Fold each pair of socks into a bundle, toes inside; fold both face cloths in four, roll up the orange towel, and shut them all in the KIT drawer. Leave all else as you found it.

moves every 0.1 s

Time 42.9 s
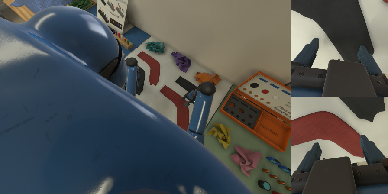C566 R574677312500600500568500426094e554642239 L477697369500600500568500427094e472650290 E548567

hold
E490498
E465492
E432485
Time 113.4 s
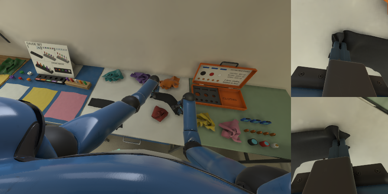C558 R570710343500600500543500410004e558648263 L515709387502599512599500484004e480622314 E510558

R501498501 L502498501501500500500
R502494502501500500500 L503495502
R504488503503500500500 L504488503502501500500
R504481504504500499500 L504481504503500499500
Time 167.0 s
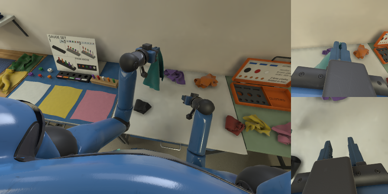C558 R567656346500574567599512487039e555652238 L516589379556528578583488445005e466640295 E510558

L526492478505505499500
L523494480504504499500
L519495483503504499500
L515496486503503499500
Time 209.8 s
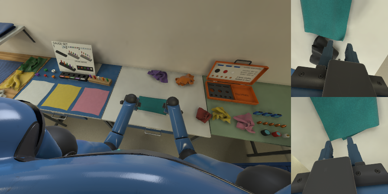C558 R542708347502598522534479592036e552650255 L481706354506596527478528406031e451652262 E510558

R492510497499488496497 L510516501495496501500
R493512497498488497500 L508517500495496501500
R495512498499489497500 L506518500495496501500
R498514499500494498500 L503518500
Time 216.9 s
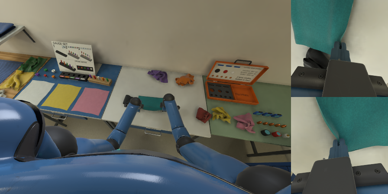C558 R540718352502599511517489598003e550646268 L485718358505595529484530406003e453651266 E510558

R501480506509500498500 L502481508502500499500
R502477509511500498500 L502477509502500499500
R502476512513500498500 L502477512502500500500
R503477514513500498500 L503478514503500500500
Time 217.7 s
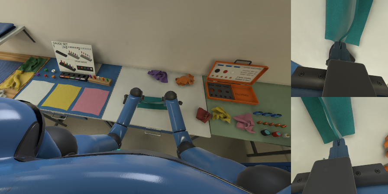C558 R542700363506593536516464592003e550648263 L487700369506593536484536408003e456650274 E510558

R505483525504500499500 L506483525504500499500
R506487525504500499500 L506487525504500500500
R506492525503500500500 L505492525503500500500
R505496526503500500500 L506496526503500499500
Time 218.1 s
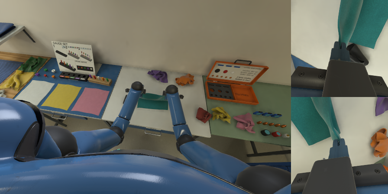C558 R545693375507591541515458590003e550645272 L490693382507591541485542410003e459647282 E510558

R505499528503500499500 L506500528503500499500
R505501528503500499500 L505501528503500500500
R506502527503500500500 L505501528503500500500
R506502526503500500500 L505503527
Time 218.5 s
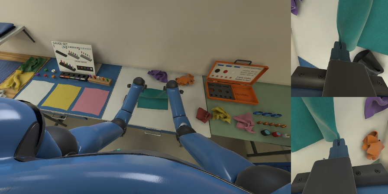C558 R547694387508589545515455588003e550639281 L492694394508589545485545412003e462643292 E510558

R505504524 L505505525502500499500
R505507522502500500500 L505506523503500499500
R504511519503500499500 L505510521
R503513516 L504514518502500500500
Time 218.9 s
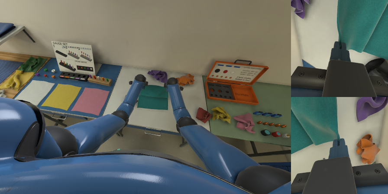C558 R549698398508588547515452586003e550633291 L494697405508588547485548413003e464637302 E510558

R503513513502500500500 L503514514502500500500
R503512510 L503512511
R501509505501500500500 L502508507
R501504503 L501505503501500500500
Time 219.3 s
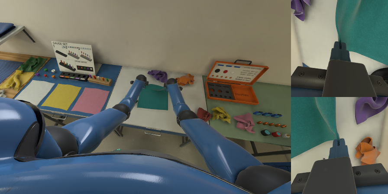C558 R550703402508587549515450586003e550628297 L495702410508587548485549414003e466632308 E510558

R500501501
hold
L500499500
hold
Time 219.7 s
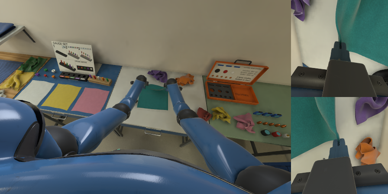C558 R550703403509587549514450585003e550627298 L496703411508587549485550415003e466632309 E510558

hold
R500499499 L500499499
R500497498 L499497497
R499495495 L499495494
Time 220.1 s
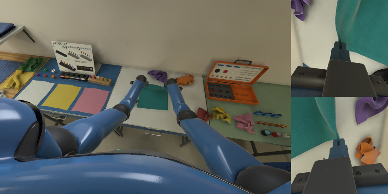C558 R550703402508587549515450586003e550628297 L495703410508587549485550415003e466632307 E510558

R499492493 L498492491500501500500
R498490490500499500500 L498491487
R498489488500498500500 L497490485500501500500
R498491485 L497490483
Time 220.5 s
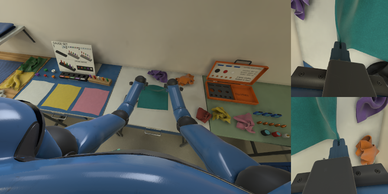C558 R550698397508587549513450586003e551633291 L494699404509587549484550415003e464637301 E510558

R497492484500499500500 L496491481500501500500
R497494484501498500500 L496494480500502500500
R497497484 L497497481501502499500
R497500483502499500500 L497500481502501499500
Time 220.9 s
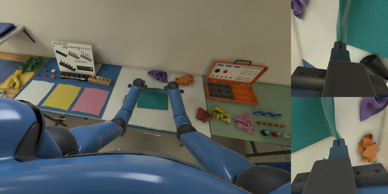C558 R548696390507586550512449585003e551639282 L493696395511586550482551416003e461643292 E510558

R497501482502499499500 L497502480502501500500
R497502482503499499500 L497502479502501500500
R498503482503499500500 L496503479503501499500
R498504482503498500500 L496504479503502499500
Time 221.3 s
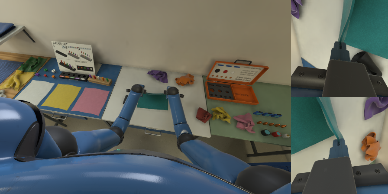C558 R547698382506584554510446583003e551644272 L491698386512584553481554418003e458647281 E510558

R498505482503498500500 L497505480503502500500
R498506483503499499500 L497506481503501499500
R498507485504499499500 L497507482503501499500
R497509485504499500500 L497509483504501499500
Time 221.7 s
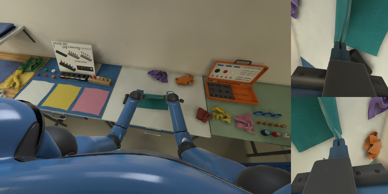C558 R546701375506581558507442581003e551648262 L490700378514581556480558421003e454650271 E510558

R497511485504499500500 L497511483505500499500
R498513485504499499500 L497513484504500499500
R498515486504500499500 L497514485504501499500
R498515487504500500500 L498515486504501499500
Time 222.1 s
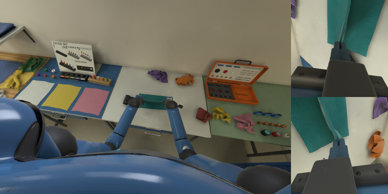C558 R545707368506578563507437577003e552650254 L489707371516577561480563425003e451652262 E510558

R499515488504499500500 L498516486503500499500
R499515489503499500500 L498515488502500499500
R499514491502500500500 L498514490502500500500
R499512493 L498512493502500500500
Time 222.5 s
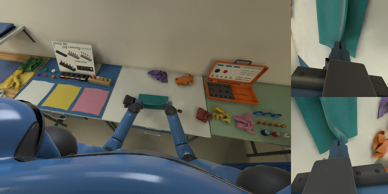C558 R545712364505575566506434575003e553651248 L488712366516575564481566427003e449652256 E510558

R499510495501500500500 L499510495
R499507497 L500507497
R500504498501500500500 L500504498
L500501499
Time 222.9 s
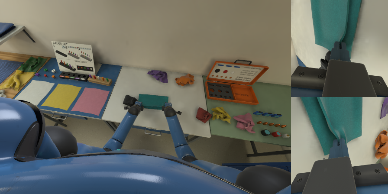C558 R545716362505574567506433574003e553651247 L488716365517575564481566428003e449652255 E510558

hold
R500500500
hold
R500499500500500500510 L500500500501500500505
R500499500500500500505
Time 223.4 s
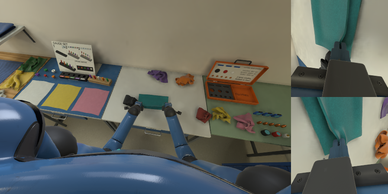C558 R545716363505574567506433574003e553651247 L488716365517574565481567428003e449652255 E510558

R500499500500500500516 L499499499500500500515
R500498500 L499497500
R500496499500500500510 L500496499500500500517
R500495495 L499495497
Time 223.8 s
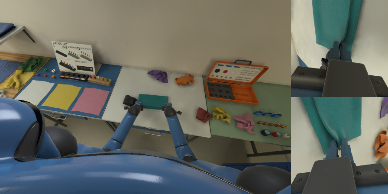C558 R545715362505575566506433574013e553651247 L488715364517574565481567428014e448652254 E510558

R500493491500500500509 L497494493500500500514
R500492486 L496492490
R500491483500501500509 L495492487
R501492487499503502500 L494492489500502500500
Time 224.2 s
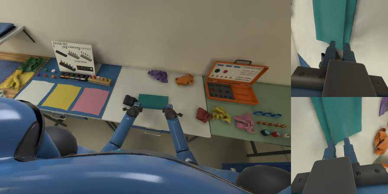C558 R545711356506575566507434574023e554652240 L486711360517574565481567428021e446652250 E510558

R503494494498505504500 L495492493500503500500
R504495499496507506500 L496493495499504500500
R504496500495508508503 L496494496499505500503
R504496501495509508500 L496494497499505500500
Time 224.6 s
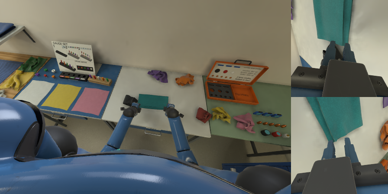C558 R546709355505579561522440577026e554652240 L484708357521575563476566429021e445652246 E510558

R503495501495509508500 L496494497499505500500
R503495501495509508500 L496494497500505500500
R503497501495510508503 L496494497500505500500
R503497502495510508500 L496495498499505500500
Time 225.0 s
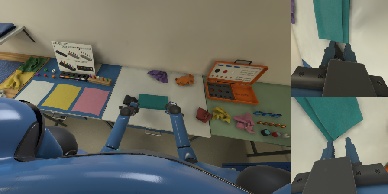C558 R548707356503584554541449576029e553652244 L482706356526576560470566430024e445652245 E510558

R503498502495509507500 L496495499499505501500
R502499502495509508500 L496495499499505501500
R501499502495509508500 L495495498499504500500
R500499501495510506500 L494495498499503500500
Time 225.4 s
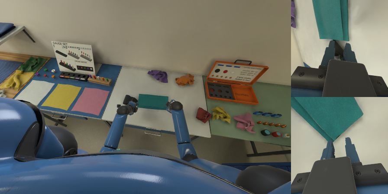C558 R548707356501588547556461573029e553651248 L480704355530577557465564432024e446652244 E510558

R501500501495510505504 L494494498499502501500
R501500502495511504500 L493494498498501501500
R501500502495511504505 L492495499498500501503
R501500503495511504500 L492495500498499501500
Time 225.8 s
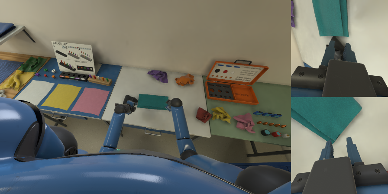C558 R549707357502592540570470565034e553650254 L477701355529579555464562430024e446652244 E510558

R501501502494511504500 L492494499498500501500
R500500503494511504500 L492494499498500501500
R501500502495511504500 L492494499498500501500
R501499502495511504500 L491494499498500501500
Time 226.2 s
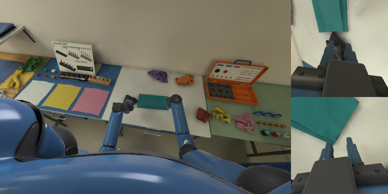C558 R549708358502595532582480554034e553649259 L473699354528581552463559429027e447652244 E510558

R500500502494511504504 L491494500498500501500
R500500503494511504500 L491494500498500501500
R501500503495512504505 L490495500498500501500
R501500503495512504500 L490495500498500502500
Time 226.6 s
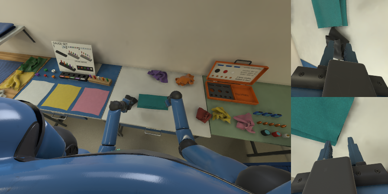C558 R549708360501597523591489539039e553647265 L469696354527583550462556427027e447652245 E510558

R500500503495511504500 L490494500
R500500503495511504500 L489494500498500501500
R500499504494511504500 L489494499498500501503
R500499504494511504500 L489494500498500501500
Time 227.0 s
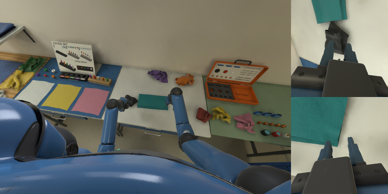C558 R549707362498599515597498523039e553644272 L464694354525584548461554425027e448652247 E510558

R500500504495510503503 L489495501498500501500
R500500503496509503500 L490495501498500501500
R500499502496509503504 L491495500
R500499502496508503500 L492496500499500501500
